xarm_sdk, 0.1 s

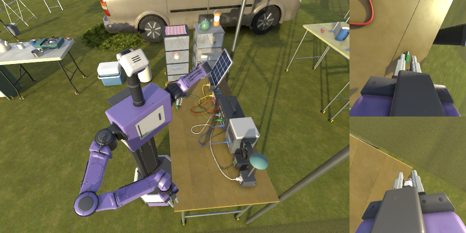R 454 -172 115, 37 -2 -93, -7 -100 -1, 24. L -109 468 48, 18 -51 -84, -38 -82 43, 17. Base. Camera 677 -330 1154, -48 45 -75, 72 69 -4
right.set_servo_cartesian([454.1, -171.8, 114.9, -179.7, -21.9, -4.3])
right.set_gripper_position(217)
left.set_servo_cartesian([-109.1, 468.2, 47.5, 153.1, -19.8, -14.9])
left.set_gripper_position(157)
base.move(0.0, 0.0, 0.0)

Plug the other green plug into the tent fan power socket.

right.set_servo_cartesian([454.0, -171.5, 115.5, -179.7, -21.9, -4.3])
left.set_servo_cartesian([-110.4, 466.8, 24.4, 153.3, -19.8, -14.9])
